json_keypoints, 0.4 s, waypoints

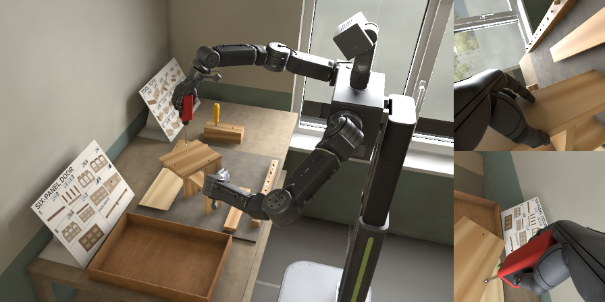R 643 101 1273, 3 1 -100, 64 77 2, 35, tips 13 16 104, 18 64 105, 3 64 105, -11 64 102, -24 65 92. L 515 166 1000, 65 -50 -57, 64 77 6, 57, tips 11 -4 105, 16 -62 108, 5 -84 107, -12 -88 102, -24 -84 88. Base. Camera 97 1470 2134, 22 -78 -58, -96 -28 2
{"right": {"points": [639.5, 100.4, 1392.7, 625.1, 79.9, 1272.1, 660.7, 122.3, 1273.4], "thumb": [12.7, 16.2, 103.8], "index": [17.9, 64.0, 105.0], "middle": [2.7, 64.2, 104.7], "ring": [-10.6, 64.3, 101.7], "little": [-23.5, 64.8, 91.7]}, "left": {"points": [437.2, 226.0, 1068.5, 540.0, 195.6, 1002.2, 490.8, 136.6, 997.6], "thumb": [11.4, -3.8, 105.1], "index": [16.2, -62.2, 107.5], "middle": [5.0, -84.5, 106.6], "ring": [-12.1, -87.8, 102.1], "little": [-23.5, -84.4, 87.8]}, "base": [0.0, 0.0, 0.000]}

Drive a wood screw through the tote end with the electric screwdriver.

{"right": {"points": [643.0, 100.4, 1377.5, 632.3, 84.6, 1257.3, 658.2, 115.4, 1257.7], "thumb": [19.4, 63.0, 77.8], "index": [17.4, 41.0, 98.0], "middle": [3.8, 46.8, 99.5], "ring": [-8.8, 56.2, 100.7], "little": [-23.5, 65.0, 91.7]}, "left": {"points": [439.9, 225.9, 1068.0, 538.4, 190.4, 1001.3, 497.8, 141.3, 998.0], "thumb": [12.4, -7.6, 104.5], "index": [17.6, -69.8, 105.6], "middle": [3.6, -69.5, 105.2], "ring": [-10.2, -69.7, 102.3], "little": [-23.6, -73.6, 91.8]}, "base": [0.6, 0.2, 0.000]}
